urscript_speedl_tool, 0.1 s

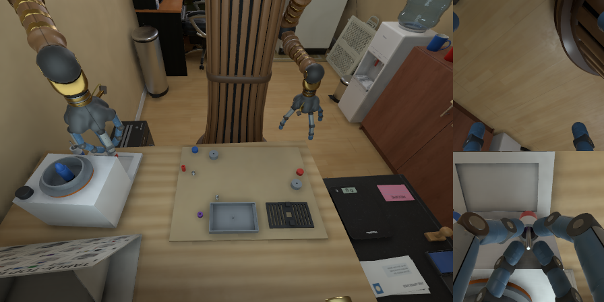R -381 542 476, 0 100 0, 68 0 -73, 23, tips 0 -21 179, 22 0 178, 0 22 178, -21 0 178. L 422 740 841, 11 99 0, -97 10 -22, 195, tips 0 110 179, 110 0 179, 0 -110 179, -110 0 179. Base. Camera 1492, 3 76 65, 100 -4 0

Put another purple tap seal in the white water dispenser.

speedl(in_tool([-0.006, -0.006, -0.098, 0.00, 0.00, 0.00]), a=5) # right
rq_move(224) # right
set_thumb([0.000, 0.000, 0.000]) # right
set_index([0.000, 0.000, 0.000]) # right
set_middle([0.000, 0.000, 0.000]) # right
set_ring([0.000, 0.000, 0.000]) # right
speedl(in_tool([0.000, 0.000, 0.000, 0.00, 0.00, 0.00]), a=5) # left
rq_move(0) # left
set_thumb([0.000, 0.000, 0.000]) # left
set_index([0.000, 0.000, 0.000]) # left
set_middle([0.000, 0.000, 0.000]) # left
set_ring([0.000, 0.000, 0.000]) # left
set_base([0.000, 0.000, 0.00])
